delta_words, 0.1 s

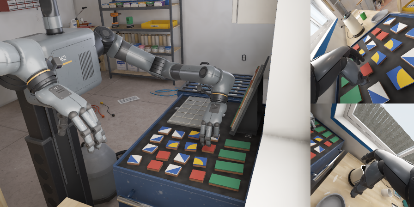R -204 325 546, -1 100 0, 90 0 -45, 96, tips 17 -13 122, 29 106 123, 6 107 125, -18 107 121. L 161 552 853, -1 100 -1, 44 2 90, 53, tips 17 -12 124, 27 -81 125, 6 -81 125, -13 -40 67. Base. Camera 597, -3 42 91, 100 7 0

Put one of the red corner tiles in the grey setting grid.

R near 1 tipaway 0t500500500 L left 2 down 5 near 13 ccw 1 tipright 1 open 1t500500500i500500500m500500500r500500500 B500500500
